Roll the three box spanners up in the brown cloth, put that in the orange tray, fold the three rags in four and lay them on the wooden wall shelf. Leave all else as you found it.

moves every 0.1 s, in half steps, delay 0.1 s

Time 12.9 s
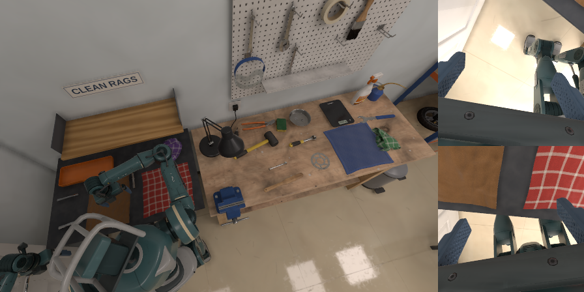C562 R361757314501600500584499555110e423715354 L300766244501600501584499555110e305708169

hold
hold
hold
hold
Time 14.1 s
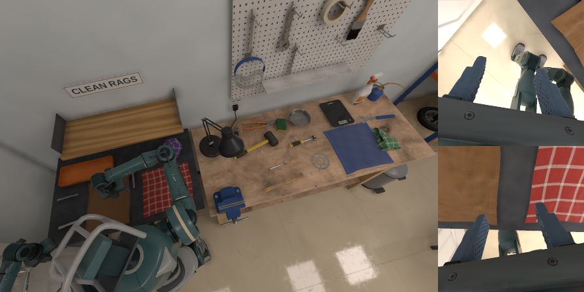C562 R359767323501600500588499547055e425720355 L294770255500600500564499577057e294722178

R489538534500510502500 L479520542500466500500e475600566
R491538535500510500500 L479518542500466500500e483554553
R491536535500510500500 L479518542500466500500e486534546
R491536535502510500500 L479516542500466502500e488524547
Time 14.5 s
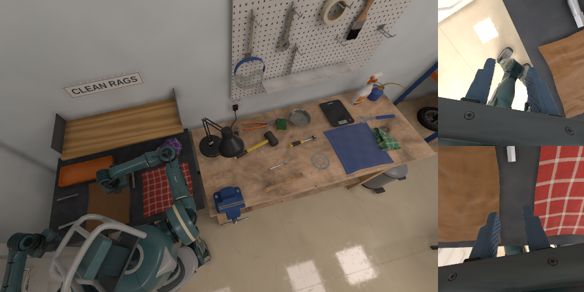C562 R357775330500600500592500540030e427725356 L290774264501600500541499591040e287744192

R491536535502510500500 L479518542500468502500e490514541
R491538535500510500500 L477518542500468502500e491510537
R491538535500508500500 L477518542500466500500e492510539
R489536534500508502500 L480520540500466500500e493506535
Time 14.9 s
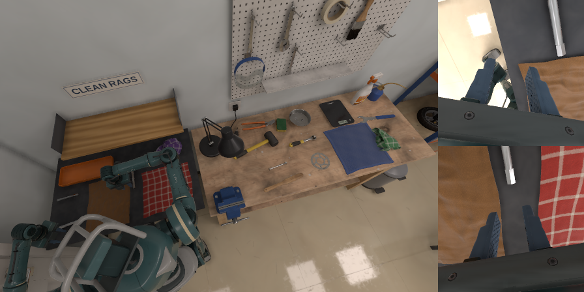C562 R356783338501600500594499533030e428729357 L285778273500600500517500599040e285749202

R491536535500506502500 L480524540501466502500e494502532
R491536535500506500500 L478528540501466502500e495502530
R491538535 L476540537502466500500e498508526
R489536534 L475550535500468500500
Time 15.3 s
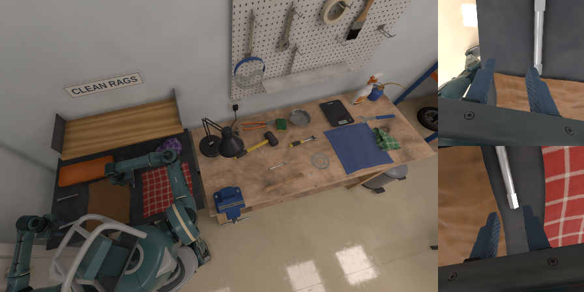C562 R354791346500600500596500529030e428733357 L280784282500600500490500600040e283750209

R492534533 L476556531500468500500
R492532531 L480556530501470502500
R494524523 L484542521501478502500
R496516516 L491526512500486500500
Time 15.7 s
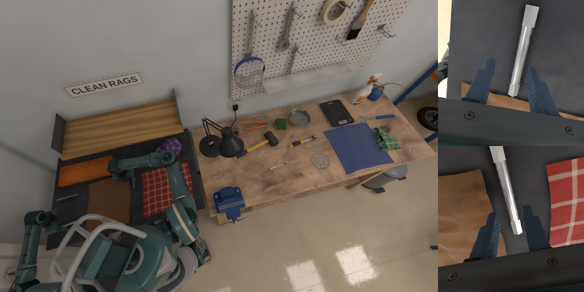C562 R352799353500600500596500529030e426737356 L275796289500600500468500595040e284754215

L494510507
L500502502
hold
hold
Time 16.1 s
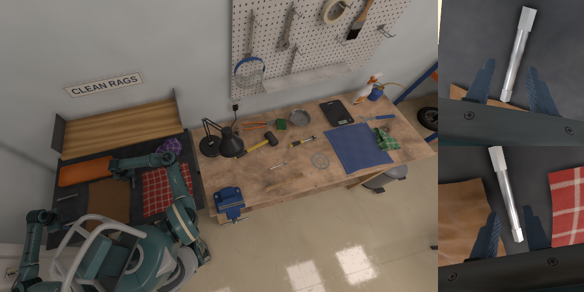C562 R352800354500600500596500529030e426738356 L274798290500600500463500593040e284756217

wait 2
R500502502 L500502500
R500504502 L500504502
R500506502 L500508502
R500506502 L498510501
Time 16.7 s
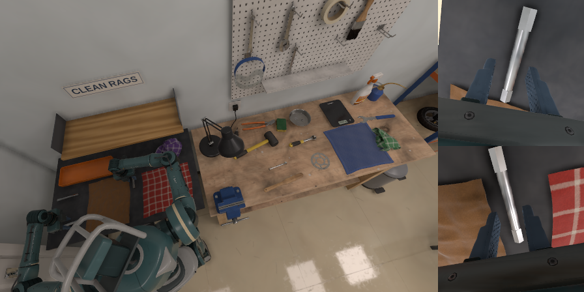C562 R351800355500600500596500529030e426738356 L274798291500600500463500593040e284756217

R500508502 L498512501
R500508502502500500500 L500512502
R499508504 L500512502
R499508504 L500510502
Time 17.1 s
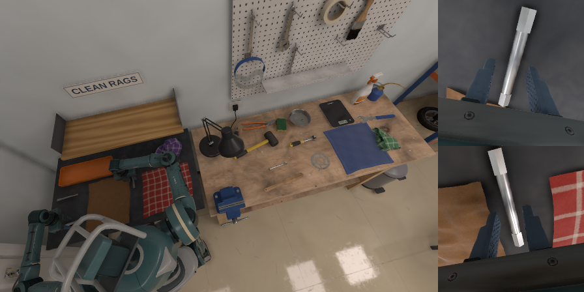C562 R351802355500600500596500529030e426739356 L274800291500600500463500593040e284757217

R500510502 L498510501
R500510502 L498512501
R499508504 L500512502
R499506504 L500510502
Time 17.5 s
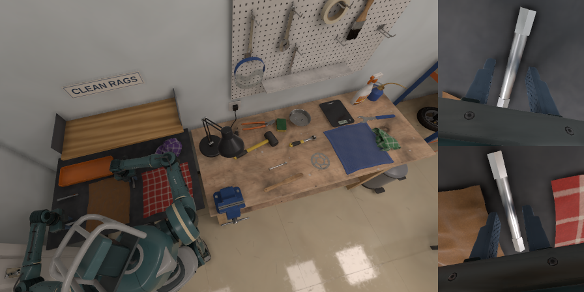C562 R351804356500600501596500529030e425740356 L274803291500600500463500593040e285758218

R500508502 L500510502
R500508502 L500512500
R499506504 L498510500
L498506501502502500500
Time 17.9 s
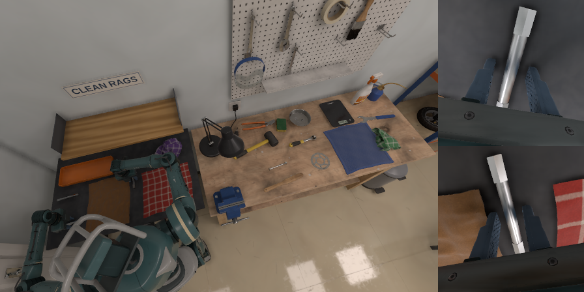C562 R351806356500600501596500529030e425741355 L274805292500600500463500593040e285759218

R500502502
R500502500 L500502502500500500500
hold
L500500500
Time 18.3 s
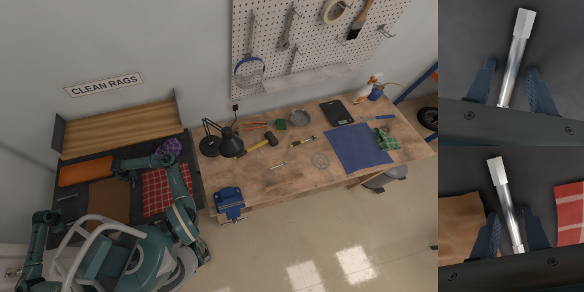C562 R351806357500600501596500529030e425741355 L274806292500600500464500593040e285759218

hold
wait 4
R502500500500500502494 L500500500500500500494
hold
R500500500498500500494
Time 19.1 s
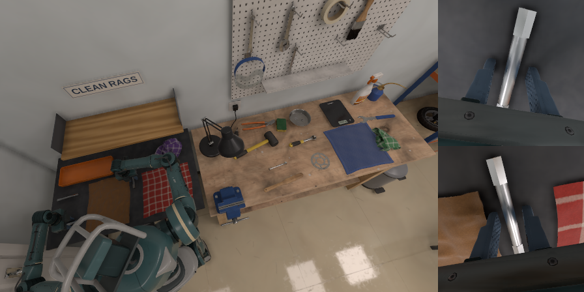C562 R351806357499600501596500529025e426741356 L274806292500600500464500593038e285759218

L500500500500500500494
R500500498500500500494
L500500500500500500494
R500500500500500500494
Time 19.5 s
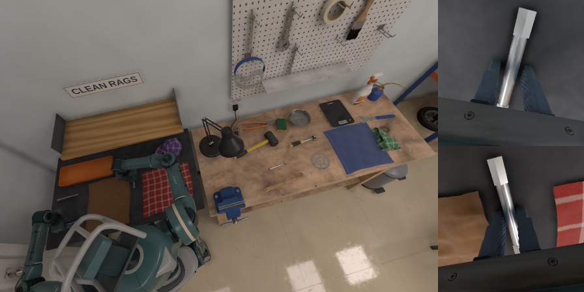C562 R351806357499600500596501529016e426741356 L274806292500600500464500593028e285759218

L500500500500500500494
hold
L500500500500500500494
L500498500
L501490502500500500494
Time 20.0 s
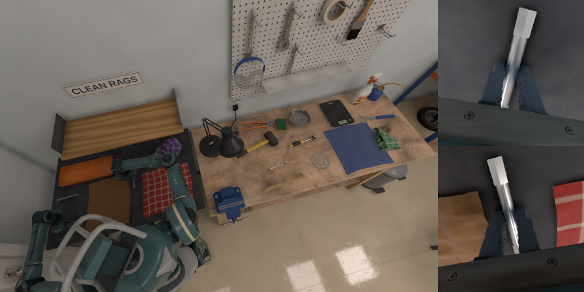C562 R351806357500600500596500529015e426741356 L274806292500600500464500593018e285759218

L505478503
L513466505
L522458510
L537464516500502500500
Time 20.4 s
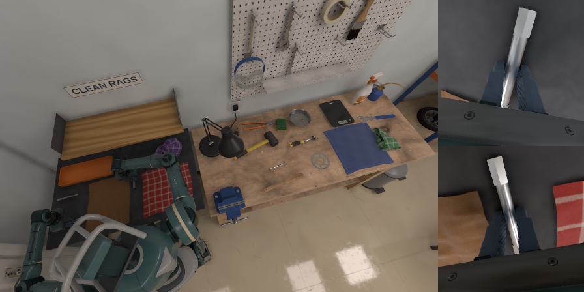C562 R351806357500600500596501529015e426741356 L275802292500600500464500593018e285758218

L551480519500504500500
L561492521500506500500
L565498522500506500500e500500523
L566500523500504500500e500494527
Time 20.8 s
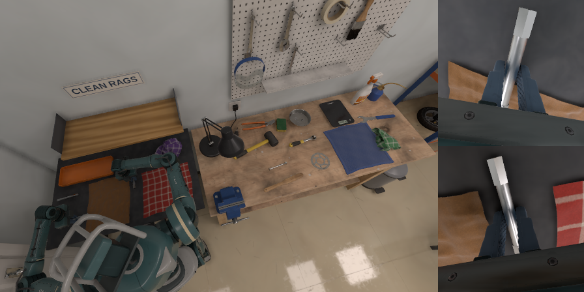C562 R351806357500600500596501529015e426741356 L287796297500600500467500595018e285758224

L566500523500504500500e502500532
L566500523500506500500e504504534
L566500523500506500500e502496533
L566500523500504498500e503496536
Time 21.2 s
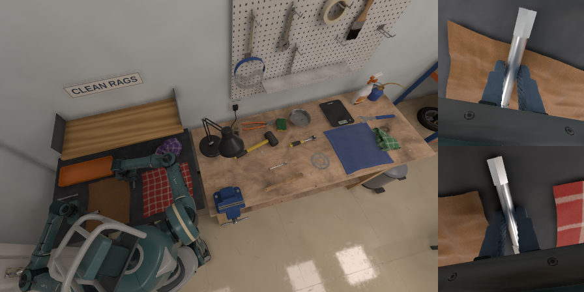C562 R351806357500600500596500529015e426741356 L300797301499600500470500596018e285758229

L566500523500504498500e505494538
L565504520500506500500e505492538
L559510519500506500500e509500537
L546524516
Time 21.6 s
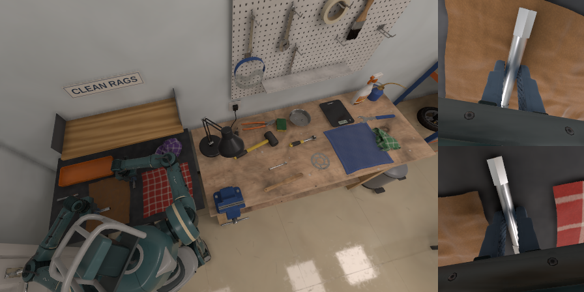C562 R351806357500600500596501529015e426741356 L315797306499600500474500597018e286757237

L532536510
L519534505
L510526502
L504514501
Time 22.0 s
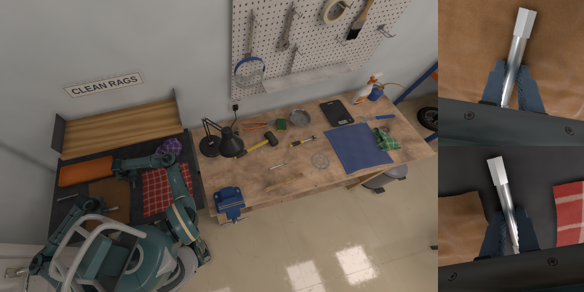C562 R351806357500600500596500529015e426741356 L322803308500600500475500597018e289760242

hold
hold
hold
L500500500500502500500
L500502498500502500511
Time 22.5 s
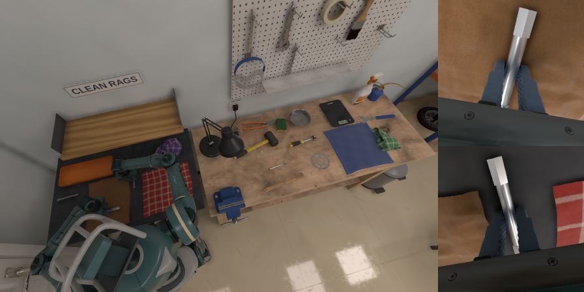C562 R351806357499600500596501529015e426741356 L323805308500600500475500597018e289761242

L500502498500502500500
L500500500
hold
hold
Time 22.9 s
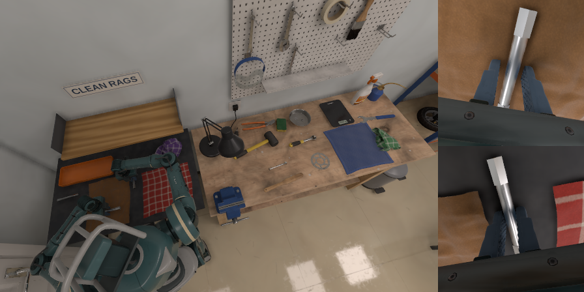C562 R351806357499600500596501529015e426741356 L323805308500600500477500597029e289761241

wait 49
L498488500500500500507
R500498500 L496472499
R500488498500502500500 L487458503500498500500
R501474494500506500500 L474452506
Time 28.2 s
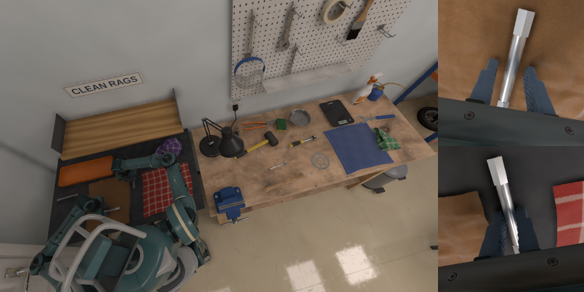C562 R351806357500600500596500529015e426741356 L323802308500600500477500597036e289760242

R503460488500510500500 L450464512500498500500
R502452482500516498500 L427480519
R500464477500524498500 L417492520500498500500
R498482475500530500500 L414496522500496500500
